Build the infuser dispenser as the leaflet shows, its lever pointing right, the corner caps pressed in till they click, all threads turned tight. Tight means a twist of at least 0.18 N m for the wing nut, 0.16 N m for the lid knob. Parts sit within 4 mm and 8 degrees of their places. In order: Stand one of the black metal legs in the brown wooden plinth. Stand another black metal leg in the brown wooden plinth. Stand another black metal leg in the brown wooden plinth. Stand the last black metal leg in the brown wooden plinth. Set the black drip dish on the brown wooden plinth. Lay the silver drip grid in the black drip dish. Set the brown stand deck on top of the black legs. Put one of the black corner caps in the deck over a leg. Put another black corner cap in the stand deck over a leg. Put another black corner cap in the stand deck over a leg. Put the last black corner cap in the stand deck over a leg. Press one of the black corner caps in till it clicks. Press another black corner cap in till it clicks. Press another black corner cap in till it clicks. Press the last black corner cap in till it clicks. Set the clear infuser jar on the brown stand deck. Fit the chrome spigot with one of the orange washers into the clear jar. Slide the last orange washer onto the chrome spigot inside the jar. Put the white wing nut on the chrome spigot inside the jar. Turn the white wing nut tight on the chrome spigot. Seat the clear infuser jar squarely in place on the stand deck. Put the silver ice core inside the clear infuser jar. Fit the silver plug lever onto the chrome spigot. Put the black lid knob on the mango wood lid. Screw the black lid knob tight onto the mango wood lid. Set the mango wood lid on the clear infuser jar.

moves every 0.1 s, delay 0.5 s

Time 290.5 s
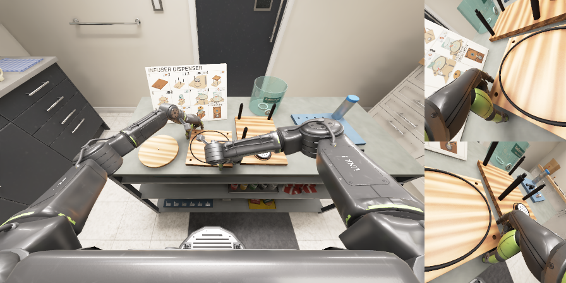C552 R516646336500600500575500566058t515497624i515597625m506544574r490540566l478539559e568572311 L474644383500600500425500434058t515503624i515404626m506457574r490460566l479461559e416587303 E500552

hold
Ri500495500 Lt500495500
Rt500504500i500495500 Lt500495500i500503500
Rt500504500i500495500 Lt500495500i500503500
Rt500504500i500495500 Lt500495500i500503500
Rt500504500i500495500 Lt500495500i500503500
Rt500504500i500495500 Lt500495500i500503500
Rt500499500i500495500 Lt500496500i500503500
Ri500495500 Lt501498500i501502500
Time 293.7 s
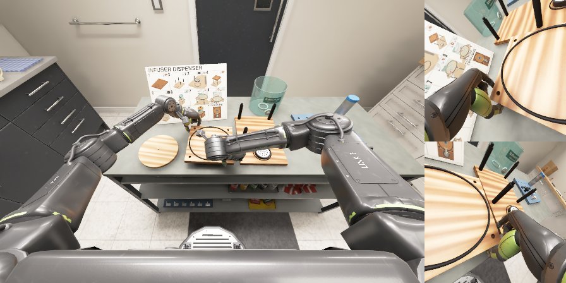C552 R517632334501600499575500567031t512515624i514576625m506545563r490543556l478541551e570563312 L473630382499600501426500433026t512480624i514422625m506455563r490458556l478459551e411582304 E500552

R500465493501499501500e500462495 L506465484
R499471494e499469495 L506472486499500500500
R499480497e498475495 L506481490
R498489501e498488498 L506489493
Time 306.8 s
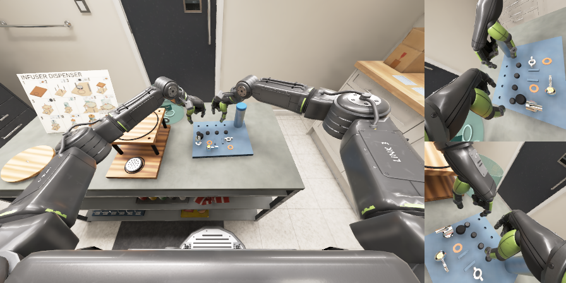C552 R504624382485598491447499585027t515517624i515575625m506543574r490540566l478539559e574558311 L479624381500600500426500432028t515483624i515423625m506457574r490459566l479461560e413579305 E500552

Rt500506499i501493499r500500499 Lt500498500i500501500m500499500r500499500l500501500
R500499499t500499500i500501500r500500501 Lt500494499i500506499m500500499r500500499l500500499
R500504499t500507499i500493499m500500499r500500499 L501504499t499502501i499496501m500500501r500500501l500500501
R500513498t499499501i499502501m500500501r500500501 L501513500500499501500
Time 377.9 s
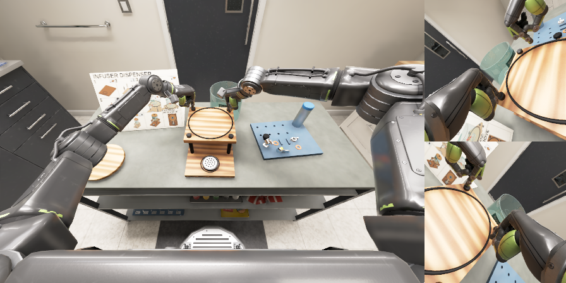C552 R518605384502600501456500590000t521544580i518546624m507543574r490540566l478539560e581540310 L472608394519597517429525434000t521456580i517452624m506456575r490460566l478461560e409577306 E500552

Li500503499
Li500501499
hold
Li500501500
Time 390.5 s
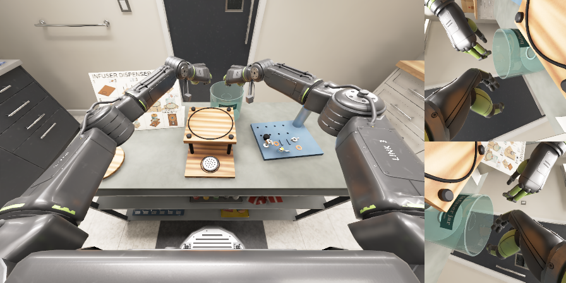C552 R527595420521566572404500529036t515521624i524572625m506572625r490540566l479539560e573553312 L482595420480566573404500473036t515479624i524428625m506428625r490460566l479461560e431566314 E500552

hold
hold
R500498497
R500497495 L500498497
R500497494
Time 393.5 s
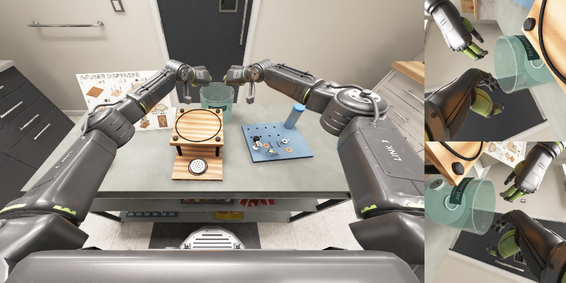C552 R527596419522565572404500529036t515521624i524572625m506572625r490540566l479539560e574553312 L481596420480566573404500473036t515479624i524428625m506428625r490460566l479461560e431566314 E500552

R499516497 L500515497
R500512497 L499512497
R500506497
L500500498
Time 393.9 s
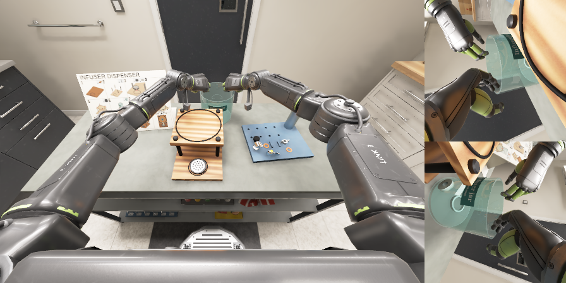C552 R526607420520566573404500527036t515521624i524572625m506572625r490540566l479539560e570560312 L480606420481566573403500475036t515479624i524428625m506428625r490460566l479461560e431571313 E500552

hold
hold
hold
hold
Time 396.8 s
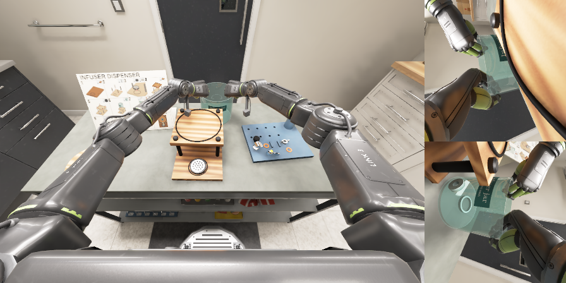C552 R526613420520566573404500527000t515539624i522551624m506555625r490540563l479539557e568564312 L480612420481566573403500475000t515456623i524443625m506440624r490460564l479461558e433574312 E500552

Lr500500497l500500498
Rr500501498l500501498
Li497514494r500499497l500499498
hold
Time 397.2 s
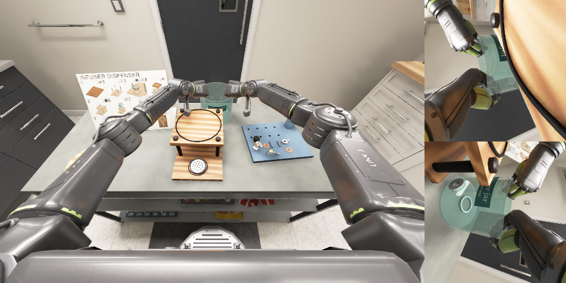C552 R526613420520566573404500527000t514539624i522551624m506554625r490540560l479540554e569564312 L480612420481566573403500475000t515456623i524443625m506440624r490460561l479460555e433574312 E500552

Rr499501498l500501499
Lr499499499l500499499
hold
Rt505525489r500502499
Lr500498499l500500499
hold
L500497496
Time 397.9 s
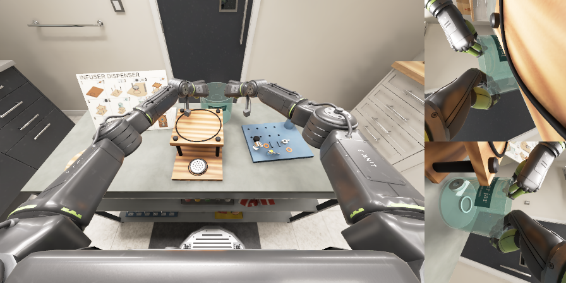C552 R526613420520566573404500527000t514539624i522551624m506555625r490543556l478542551e569564312 L480612420481566573403500475000t515456623i523443625m506440624r490458556l478458551e433574312 E500552

R500493497 L500493496
R500487497 L500487497
R500481498 L500481498
R500477498 L500477498
R499473498e498485503 L500474498
R499473499 L500473499
R499482498 L500482498
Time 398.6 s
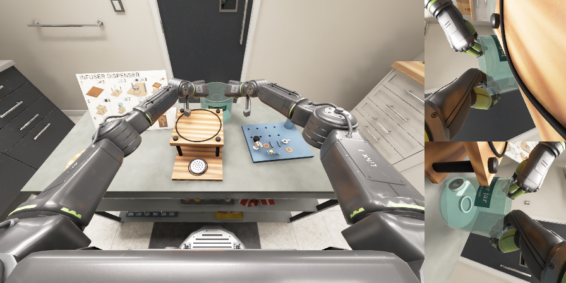C552 R526612420520566573404500527000t515539624i522551624m506555625r490543556l478542551e569563312 L480611420481566573403500475000t515456623i523443625m506440624r490457556l478458551e432573312 E500552

R499492497 L500492498
hold
hold
R500488498 L500489497
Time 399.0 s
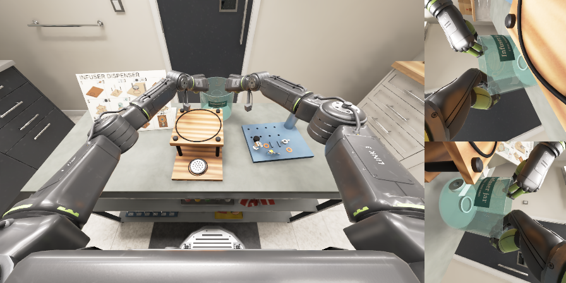C552 R526602421520566573404500527000t515539624i522551624m506555625r490543556l478542551e570557312 L480600421481566573403500475000t515456623i523443625m506440624r490457556l478458551e431569313 E500552

R500477497 L500478496
R499466497 L500466496
R499461496 L499461497
R500457497 L500456498
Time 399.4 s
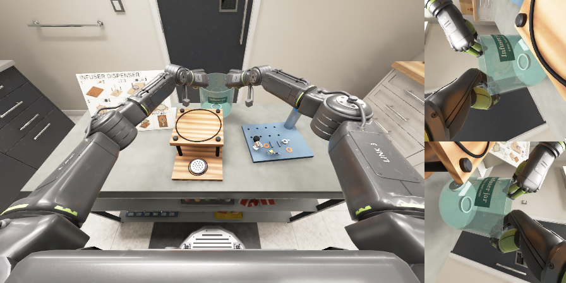C552 R526600421520566573404500527000t515539624i522551624m506554625r490543556l478542551e571556312 L480599421481566573403500475000t515456623i523443625m506440624r490457556l478458551e431568313 E500552

R500457497 L500457497e505475503
R499459495 L499459495
R496461490e498478500 L496462491
R492472480500501499500t503525489i499491496e509480494 L492473481
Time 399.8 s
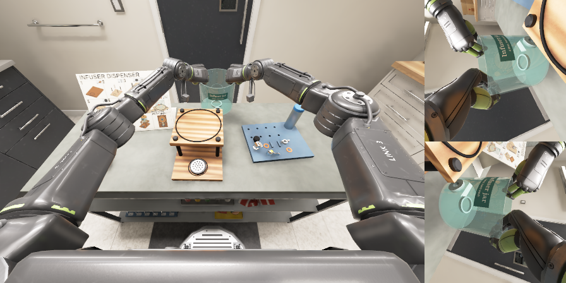C552 R526591421520566573404500527000t515539624i522551624m506554625r490543556l478542551e572551312 L480589421481566573403500475000t515456623i523443625m506440624r490457556l478458551e430562314 E500552

R489483470e517482492 L488484470
R487494464500502500500e519485491 L486494465
R486497463e517487491 L486497464500501500500
R487500464e513489492 L486500465
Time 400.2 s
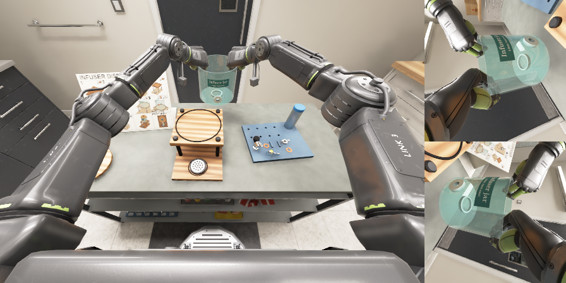C552 R525572419520566573404500527000t515539624i522551624m506554625r490543556l478542551e572542312 L480571419481566573403500475000t515456623i523443625m506440624r490457556l478458551e429554315 E500552

R487499465500501500500 L487499466
R487499464 L487500466
R487498464500502500500 L487499466500501499500
R487498464 L487499465
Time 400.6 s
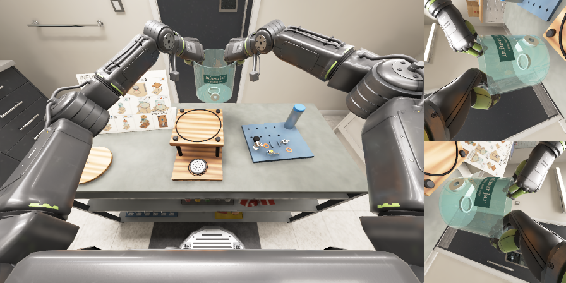C552 R520568406521565573404500528000t515539624i523551624m506555625r490543556l478542551e581534307 L475567407482565573403500476000t515456623i523443625m506440624r490457556l478458551e414556311 E500552

R487498464 L487499465499501500500
R487498465499501500500 L487498466
R487498465e500494499 L487499466e476499483
R487498465500502500500e499494499 L487499466500501500500
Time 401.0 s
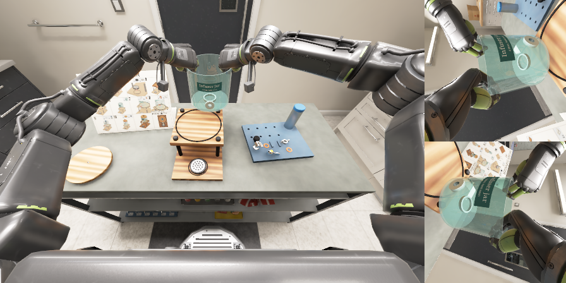C552 R515568394522565573404500529000t515539624i523551624m506555625r490543556l478542551e586531304 L470567395482565574403500477000t515456623i523443625m506440624r490457556l478458551e401559305 E500552

R488499465e498496500 L488498467
R490499471t504525489m499486492e496497501 L490498472
R493498478 L492498479
R497498488 L496499488
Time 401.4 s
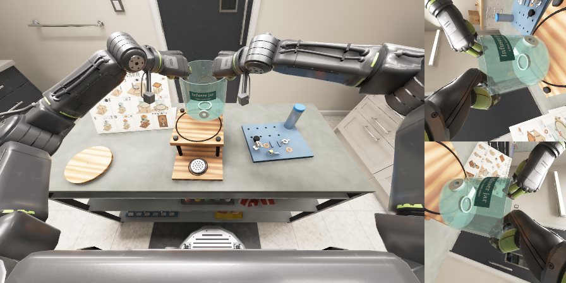C552 R508568377523565572405500530000t515539624i523551624m506555625r490543556l478542551e588529303 L463567379484566574402501478000t515456623i523443625m506440624r490457556l478458551e390560297 E500552

hold
hold
hold
R502509501500502500500 L501508500500501500500
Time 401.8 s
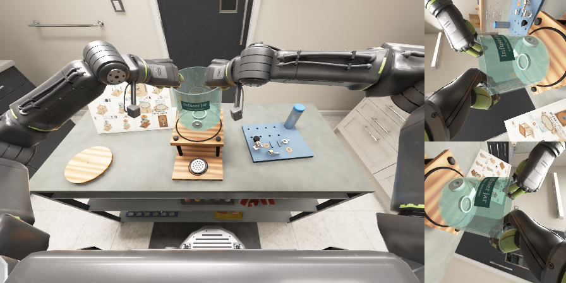C552 R504568366523565572405500531000t513538624i523550624m502555625r490543556l478542551e588528303 L459567368485565574402501479000t515456623i523443625m506440624r490457556l478458551e383560290 E500552

R502517501500503500500 L502517502500502500500
R502514500 L501514502
hold
R502498499
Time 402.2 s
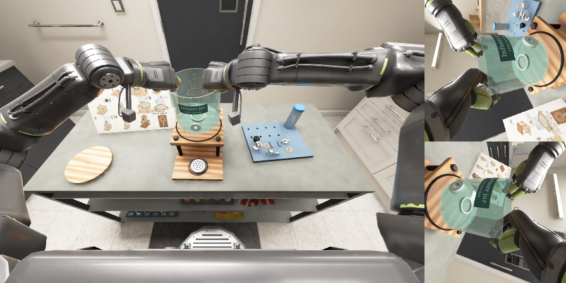C552 R503568365523566572405500531000t513538624i523550624m501555625r490543556l478542551e588527303 L458568367485566574402501479000t515456623i523443625m506440624r490457556l478458551e382560289 E500552

L501498497
hold
R501501498 L500501498
R501504498 L500504497
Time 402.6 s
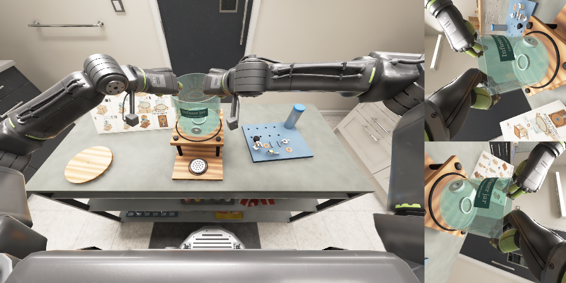C552 R504574365525566571405501532000t513538624i523550624m501555625r490543556l478542551e587531304 L459573368486566574402501481000t515456623i523443625m506440624r490457556l478458551e382562289 E500552

R501506498m504484491 L501506497
R502506498 L501506498
R502506498 L501506498
R501506499 L501506498
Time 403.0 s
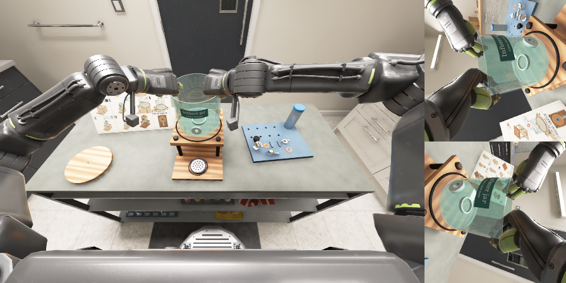C552 R504574365525566571405501532000t513538624i523550624m501555625r490543556l478542551e587531304 L459573368486566574402501481000t515456623i523443625m506440624r490457556l478458551e382563289 E500552

R501504499
hold
hold
hold
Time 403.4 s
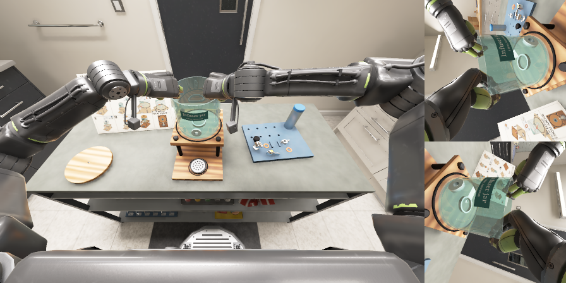C552 R504577365525566571405501533000t515538624i523551624m504555625r490543556l478542551e588533305 L459576368486566574402501481000t515456623i523443625m506440624r490457556l478458551e382564288 E500552

Rt502513495i499496498m501492496 L500504500t502489495i499507497m500504498
Rt501500500i500500501m500499500 Lt501500500i500500501m500501500
Rt500498500i500502500m500502500 Lt500502500i500498500m500498500
Rt500496500i500504500m499505500 Lt500504500i500496500m500496500
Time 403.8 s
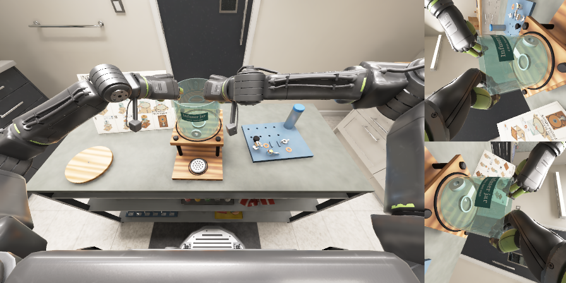C552 R504578365525565572405500533000t514538624i523550624m504555625r490543556l478542551e588534305 L459577368486565575402501481000t514456623i523443625m506440624r490457556l478458551e381564288 E500552

Rt501490500i501514501m499511500r500499502l500499501 Lt501515500i500490499m500489500r500501502l500501501
Rt501486500i501518500m500516500r500497503l500499504 L501499499t501518501i500486500m500485501r500504504l501503503
R500499498t501490500i500515500m502511500r500499505l500499503 Li500491500m500491501r500501505l501502505
Ri499507500m502505500r500499503l501499505 Li501497500m501500501r500501503
Rr500501505 Lr500499505
Rr500499505l501499504 Ll500499503
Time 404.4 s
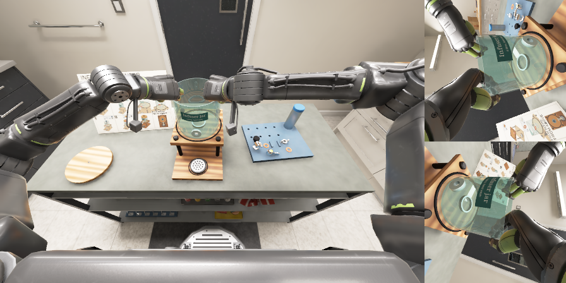C552 R504579365525565571406500533006t514535624i524554624m504558625r490543556l478542551e587534305 L458578368486566574402501481006t514459623i523440625m506437624r490457556l478458551e381565288 E500552

R501495499 L501494499
R501488499r500499503 L501486499r500500502l500500502
R501479498l500500501e501486496 L501476498l500500501
R501472498e499482495 L501467497t500501500r500501501
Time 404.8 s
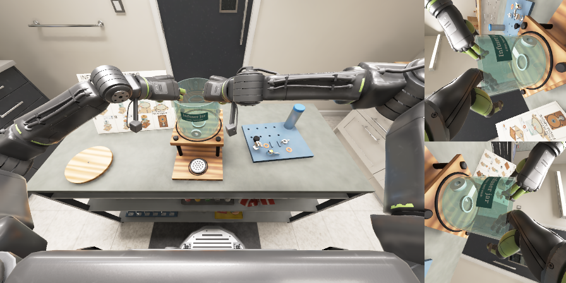C552 R504579365525566571406501533032t515524624i524571625m506571625r490541561l479540556e587534305 L458578368486566574402501481032t515475624i524429625m506427625r490459561l478461555e381565288 E500552

R505467496499501501500e502482493 L501465487499500500500r500501501l501500501
R511466493497502502500e508482489 L503472471497500500500
R521469489495503503500 L504479458496500500500
R530477484493505504500 L504485452495501500500l500501501
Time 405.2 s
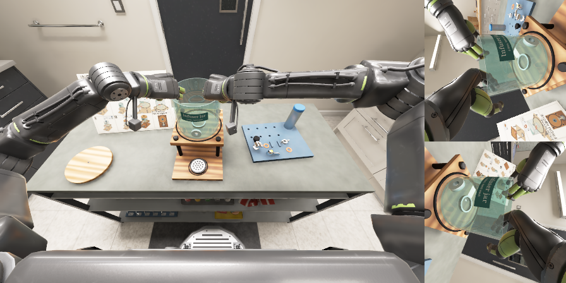C552 R504574365525566571406500533032t515523624i523570625m506571625r490540566l479539559e587531304 L459573368486566574402501481032t515476624i524430625m507429625r490459565l478460558e382562289 E500552

R535489481492507505500 L505489450495501499500
R536503482491507506500 L506494450494500499500
R536512482491507506500 L507503453491500499500
R536517483491507505500 L509516458488501499500
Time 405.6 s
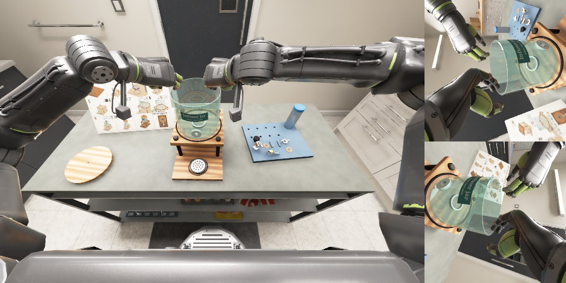C552 R507563363525568569406500535032t515523624i523570625m506571625r490540566l479539559e591523299 L459562360487568572402501481032t515477624i524430625m507429625r490460566l479460559e381556288 E500552

R535518483491506505500e527512477 L511529468486502498500e497504497
R535518482491506505500 L511539478484502498500
R534518482491507505500 L511544486484502497500
R534518482491507505500 L512546489485502497500
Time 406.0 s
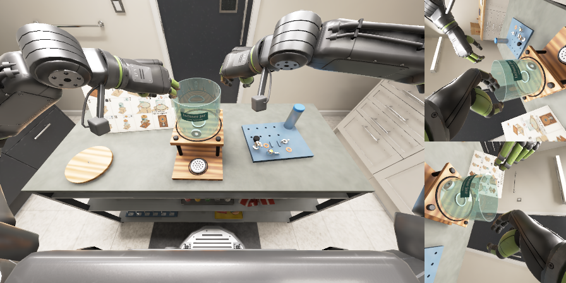C552 R521560356525578558410497543032t515523624i523570625m506571625r490540566l479539559e603526291 L461558339488573567402500482032t515477624i524430625m507429625r490460566l478461560e377553285 E500552

R534518483492507505500 L512547490485501498500
R535518482492506505500 L511546490485501498500
R535518482491506505500 L511546490485502498500
R534518482491506505500 L511546490485502497500
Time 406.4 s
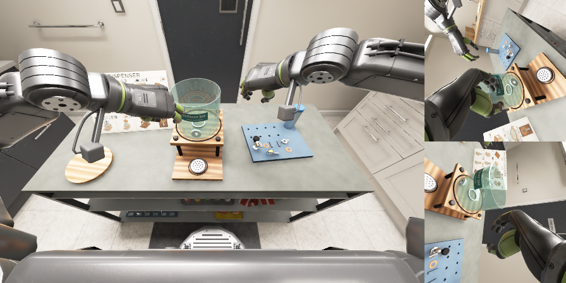C552 R536569348524586545415496552032t515523624i523570625m506571625r490540566l479539559e615532280 L465573327491586551401499485032t515477624i524430625m507429625r490460566l478461560e377558284 E500552

R534518483491507505500 L511547490485502497500
R534518482491507505500 L511547490485501498500
R531515484492506505500 L509542492487501498500
R525512487494505504500 L507533493490501498500
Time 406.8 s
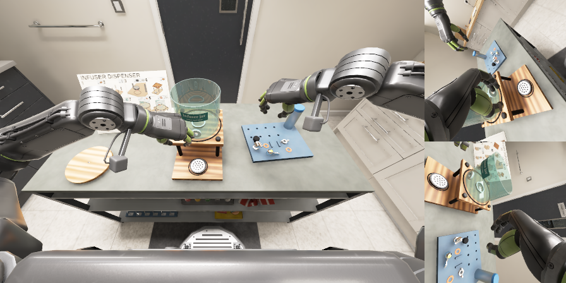C552 R550577340520593532421496561032t515523624i523570625m506571625r490540566l479539560e623540266 L470594322495595530401499487032t515477624i524430625m507429625r490460566l478461560e379567285 E500552

R515508492496503502500 L504521495494501499500
R505503496 L502509497
hold
L499499500500500500500
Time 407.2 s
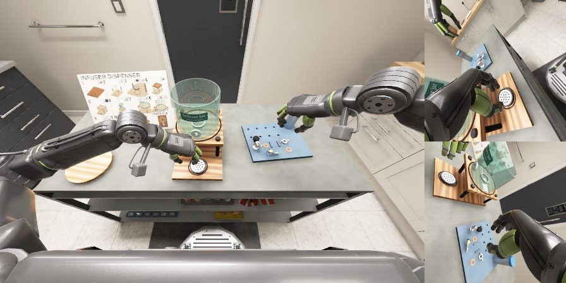C552 R566586331514598516428499569032t515523624i523570625m506571625r490540566l479539560e628546252 L476616317499600506401500489032t515477624i524430625m507429625r490460566l478461560e382577285 E500552

L499498499
L499498499
hold
hold
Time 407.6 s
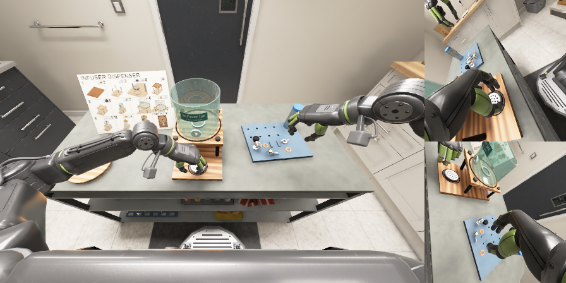C552 R570589329512598512430500571032t515523624i523570625m506571625r490540566l479539559e629548249 L477622316500600500400500490032t515477624i524430625m507429625r490460566l478461560e384580285 E500552

R499499500 L499500501
L498500501
R499500500
hold
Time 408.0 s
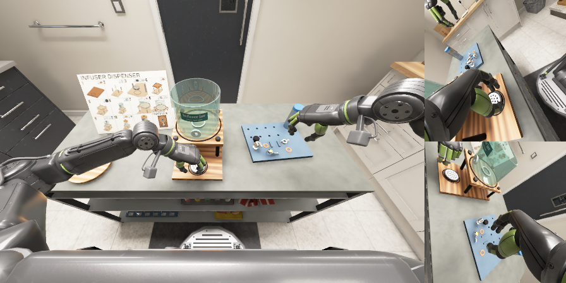C552 R570589329513598512430500571032t515523624i523570625m506571625r490540566l479539560e629548249 L477622316500600500400500491032t515477624i524430625m507429625r490460566l478461560e384580285 E500552

hold
hold
B500497500
B500489500
B499479500
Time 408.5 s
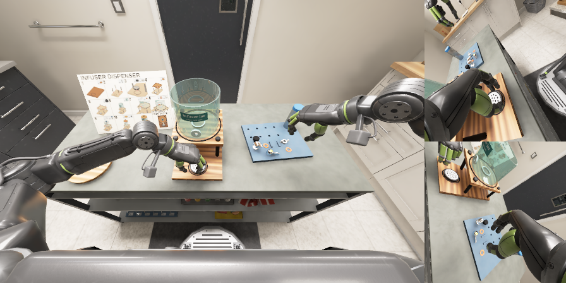C552 R570589330513598512430500571032t515523624i523570625m506571625r490540566l479539560e629547249 L477622316500600500400500490032t515477624i524430625m507429625r490460566l478461560e384580285 E500552

L503499500500500500500 B498468500
B498460499
B498453499
L502499499 B497447500
B497443500
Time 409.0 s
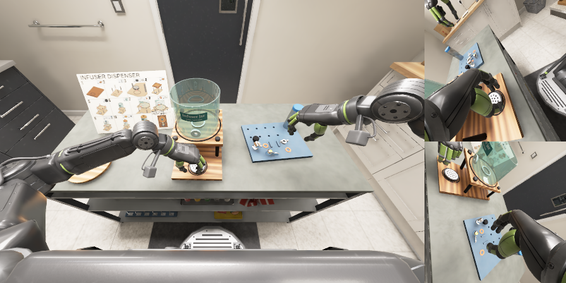C552 R571589330513598512430501571032t515523624i523570625m506571625r490540566l479539559e631547249 L477623316501600500400501490032t515477624i524430625m507429625r490460566l478461560e386580285 E500552

B497441500
B497441500
B497442500
B497445500
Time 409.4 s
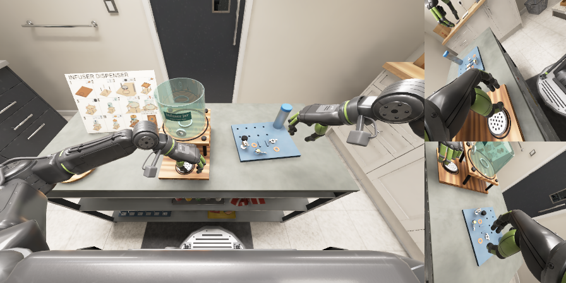C552 R571589330513598512430500571032t515523624i523570625m506571625r490540566l479539559e632548249 L477622317500600500400500491032t515477624i524430625m507429625r490460566l478461560e387580285 E500552

B497450500
B498456500
B498464500
B499473500
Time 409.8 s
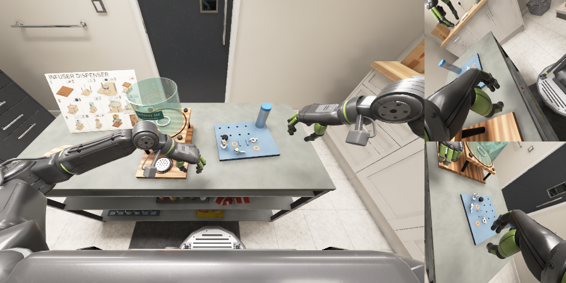C552 R570589330513598512430500571032t515523624i523570625m506571625r490540566l479539560e632547249 L477622317500600500400500490032t515477624i524430625m507429625r490460566l478461560e387580285 E500552

B499482500
hold
hold
hold
